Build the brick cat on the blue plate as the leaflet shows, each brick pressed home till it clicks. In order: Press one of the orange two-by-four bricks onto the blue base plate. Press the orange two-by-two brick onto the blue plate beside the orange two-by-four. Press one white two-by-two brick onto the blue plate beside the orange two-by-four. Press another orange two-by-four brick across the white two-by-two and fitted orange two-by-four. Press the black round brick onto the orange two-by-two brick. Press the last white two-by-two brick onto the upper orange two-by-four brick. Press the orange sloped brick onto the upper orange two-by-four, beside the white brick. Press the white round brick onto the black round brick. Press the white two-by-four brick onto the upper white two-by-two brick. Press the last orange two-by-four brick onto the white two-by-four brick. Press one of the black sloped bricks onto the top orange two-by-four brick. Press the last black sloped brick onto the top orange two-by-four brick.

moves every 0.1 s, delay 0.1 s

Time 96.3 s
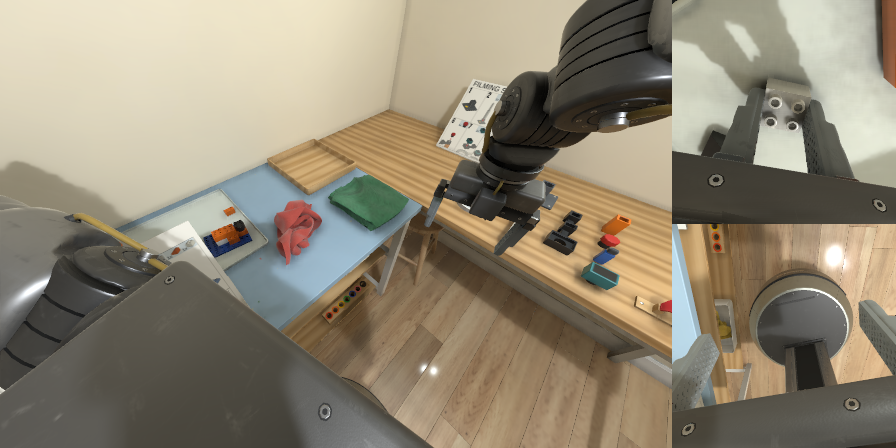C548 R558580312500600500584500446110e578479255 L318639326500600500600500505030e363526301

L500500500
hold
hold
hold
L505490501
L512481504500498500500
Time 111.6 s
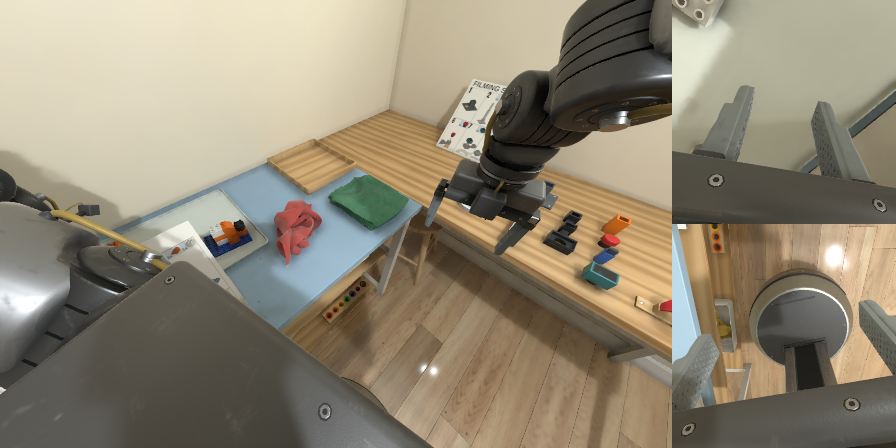C548 R558579312500600500584500446110e578479255 L358622311500600500596500470046e371498281

L452511459500484500500
L454510460500485501500
L459509464500486501500
L466508471500489500500
L476507479499492500500
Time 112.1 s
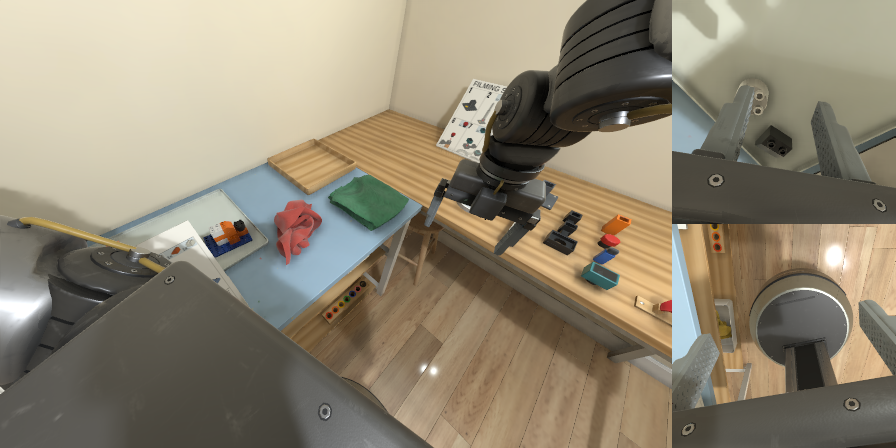C548 R558579312500600500584500446110e578479255 L335628291501600501600499496046e366505270

L486506488499495501500
L494503495
hold
hold
hold
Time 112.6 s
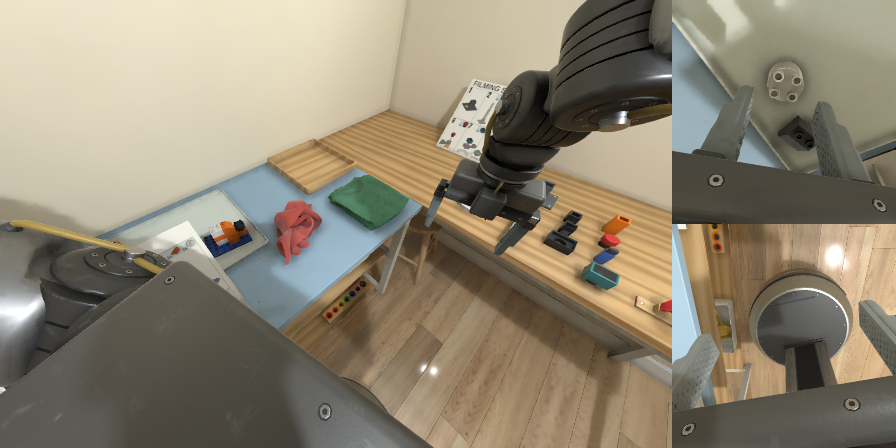C548 R558579312500600500584500446110e578479255 L331629288500600500600500501046e365507269

L500506500
L500511501
L501515502
L501516502
L501516502
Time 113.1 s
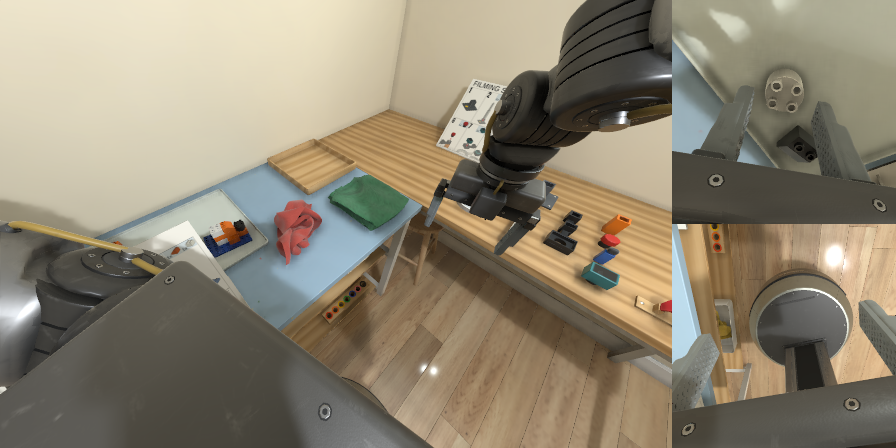C548 R558579312500600500584500446110e578479255 L332635288500600500600500501046e363512270

L500513501
L500507500
hold
hold
L500499500500501500460
